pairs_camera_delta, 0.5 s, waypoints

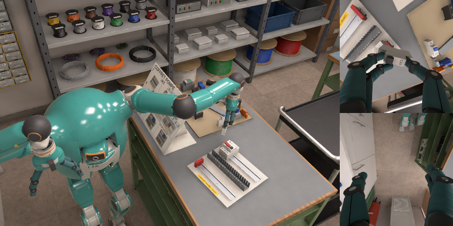R -358 215 987, -2 74 67, 83 -37 43, 126, tips 0 -75 146, 12 74 147, -12 74 147. L 279 34 1503, -3 74 67, 13 -66 74, 30, tips 0 25 145, 12 -31 147, -12 -14 143. Base. Camera 1215, 2 -74 -67

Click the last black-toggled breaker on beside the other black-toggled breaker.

R: position x=+0 y=+1 z=+0 rotation rx=+0.1 ry=+0.0 rz=+0.0 | L: position x=+51 y=+103 z=-39 rotation rx=-1.3 ry=+23.4 rz=+21.1 grip=-15 thumb thumb_x=+0 thumb_y=-12 thumb_z=-4 index index_x=+0 index_y=+19 index_z=-4 middle middle_x=+0 middle_y=+0 middle_z=+0 | base forward=+0 left=+0 turn_left=+0.0
